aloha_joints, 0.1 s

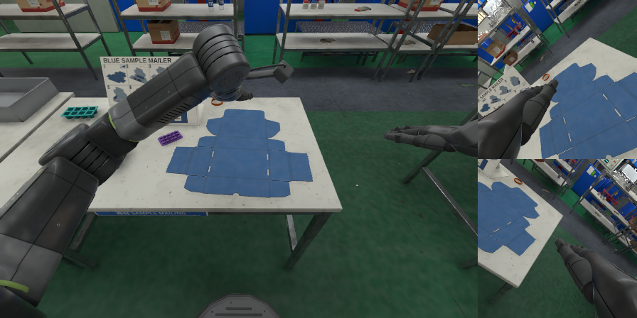R joints 31 106 -20 132 84 -59 42, 358 -370 1077, 0 1 -100, 100 0 0, 29, tips 58 102 76, 26 140 102, 5 153 102, -18 144 98, -39 119 90. L joints 79 14 -59 99 43 -108 64, 504 9 1088, 0 0 -100, -100 0 0, 28, tips 55 -104 75, 26 -141 101, 5 -153 102, -18 -145 98, -40 -121 88. Torso joints 314. Base. Head 0 46. Camera 84 -2 1405, 68 0 -74, 0 -100 0
[1.385, 0.239, -1.022, 1.736, 0.757, -1.881, 1.122, 0.29, 0.055, -0.104, 0.075, 0.026, -0.141, 0.101, 0.005, -0.153, 0.102, -0.018, -0.145, 0.098, -0.040, -0.121, 0.088, 0.533, 1.848, -0.345, 2.296, 1.460, -1.026, 0.730, 0.30, 0.058, 0.102, 0.076, 0.026, 0.140, 0.102, 0.005, 0.153, 0.102, -0.018, 0.144, 0.098, -0.039, 0.119, 0.090, 0.314, 0.000, 0.000, 0.000, 0.001, 0.802]

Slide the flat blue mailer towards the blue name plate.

[1.361, 0.318, -1.083, 1.782, 0.766, -1.778, 1.114, 0.29, 0.055, -0.104, 0.075, 0.027, -0.143, 0.097, 0.005, -0.153, 0.102, -0.018, -0.145, 0.098, -0.040, -0.122, 0.085, 0.420, 1.706, -0.236, 2.314, 1.329, -1.101, 0.782, 0.29, 0.056, 0.104, 0.075, 0.027, 0.144, 0.097, 0.005, 0.153, 0.102, -0.018, 0.144, 0.098, -0.039, 0.122, 0.087, 0.314, 0.000, 0.000, 0.000, 0.003, 0.801]
